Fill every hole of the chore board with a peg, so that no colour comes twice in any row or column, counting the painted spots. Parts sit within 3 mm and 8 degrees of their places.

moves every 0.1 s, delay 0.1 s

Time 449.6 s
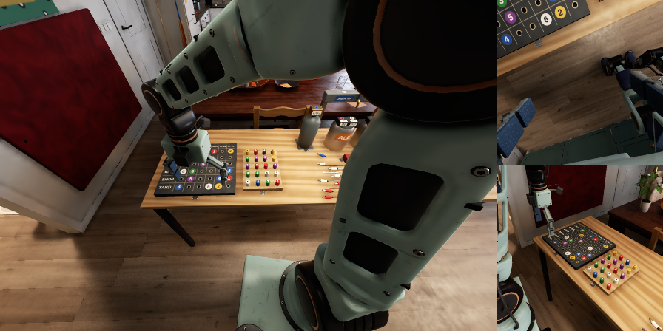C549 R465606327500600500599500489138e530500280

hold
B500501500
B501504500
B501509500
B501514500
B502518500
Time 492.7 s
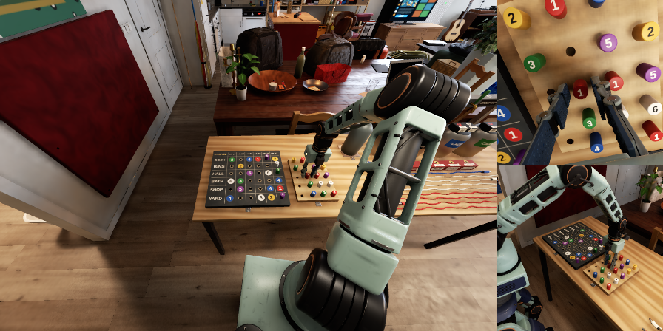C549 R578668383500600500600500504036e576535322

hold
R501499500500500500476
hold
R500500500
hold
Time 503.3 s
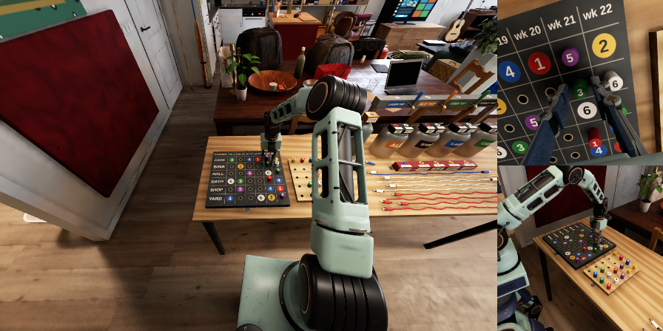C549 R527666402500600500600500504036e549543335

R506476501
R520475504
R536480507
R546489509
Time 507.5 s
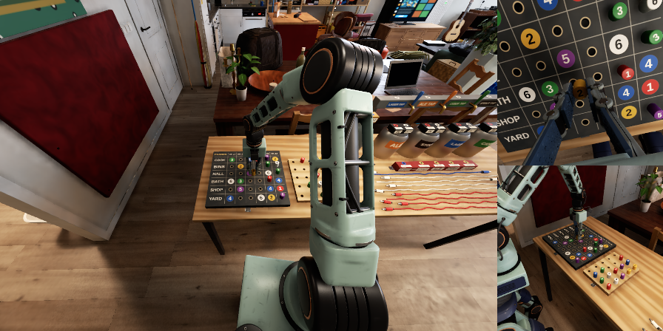C549 R506657377500600500600500504021e539526323

R494516497
R498510499
R500505500
hold
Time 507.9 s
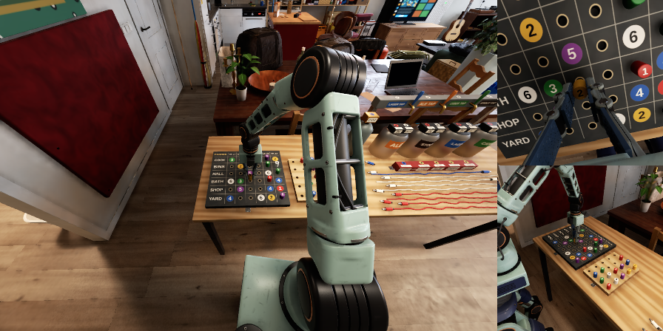C549 R503664376500600500600500504021e536529326

hold
hold
R500502500
R500504499
R500508499
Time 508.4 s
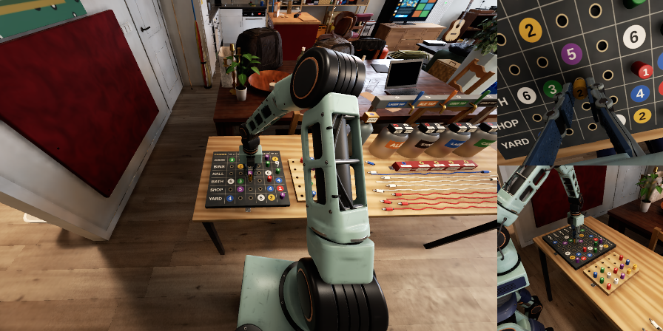C549 R503664376500600500600500504021e536530326

R500510500
R500510500
R500507500
hold
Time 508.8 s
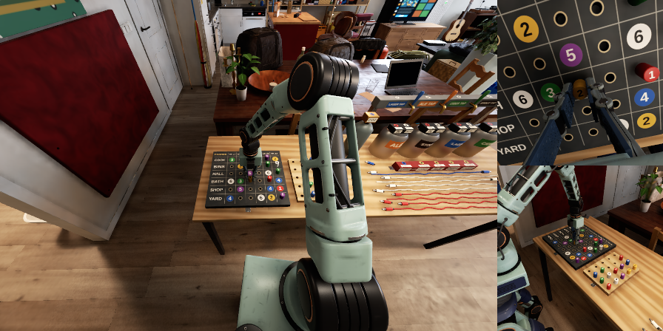C549 R503668376500600500600500504021e535532328

R500502500
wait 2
R500501500500500500515
hold
R500500500
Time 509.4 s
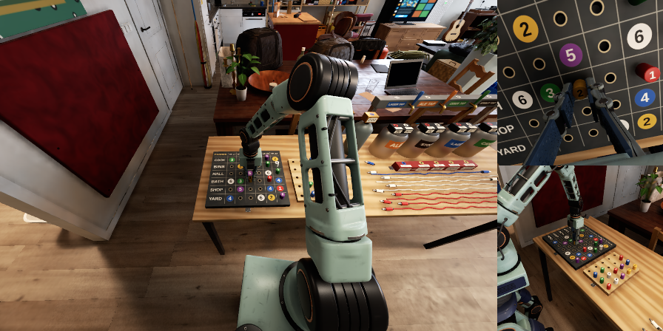C549 R503668376500600500600500504027e535532328

R500498500
R500494500
R500489500
R503479501
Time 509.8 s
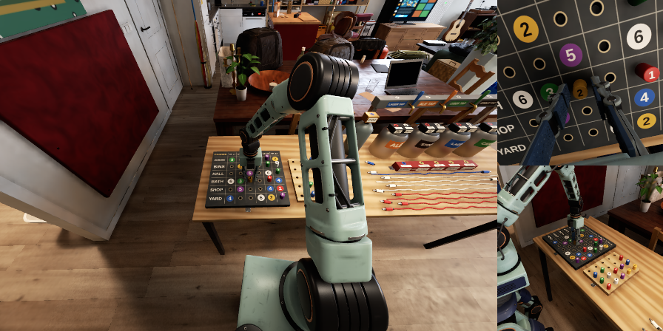C549 R503667376500600500600500504036e535531328

R508473504
R523475511
R538482518
R549490522
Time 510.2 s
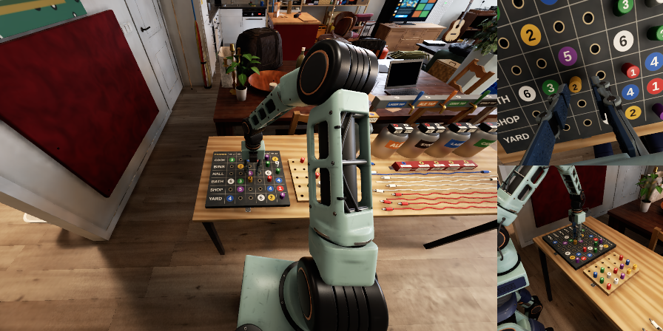C549 R510656379500600500600500504036e542526323

R552497522
R551501522
R551501523
R551500523e527514506
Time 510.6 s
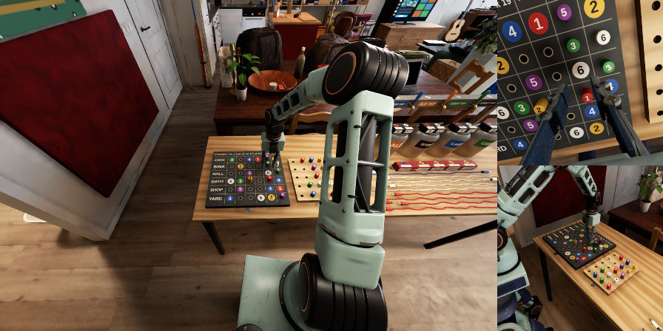C549 R532655389499600500600501504036e554530326

R551500523e527516506
R552501523
R552501523
R550501522
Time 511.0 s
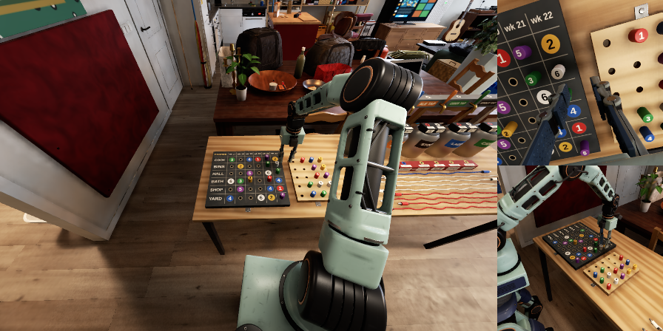C549 R554655400499600500600501504036e565537328

R549504522
R542512519
R533519515
R517523508
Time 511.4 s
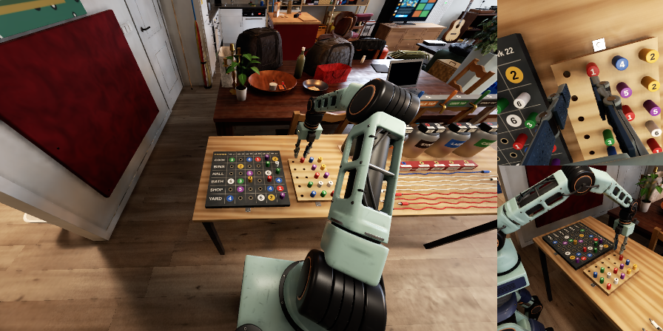C549 R574658409499600500600501504036e572549332

R505524502
R499518500
R499512500
hold
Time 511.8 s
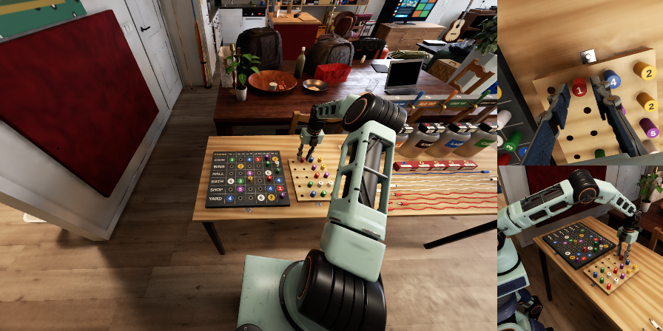C549 R577667410499600500600501504036e573554335

hold
hold
R500500500500500500476
hold
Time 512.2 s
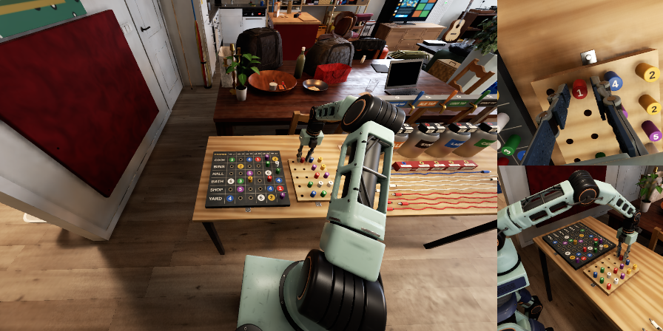C549 R577668410500600500600500504036e573554335

hold
hold
hold
hold
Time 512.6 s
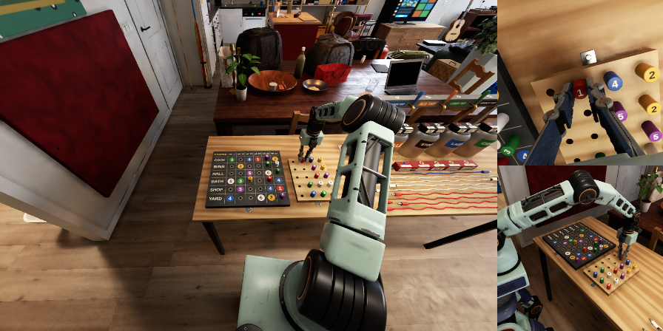C549 R577668410500600500600500504021e573554335

R500498500
R500494500
R499487500
R498478500
R489473499
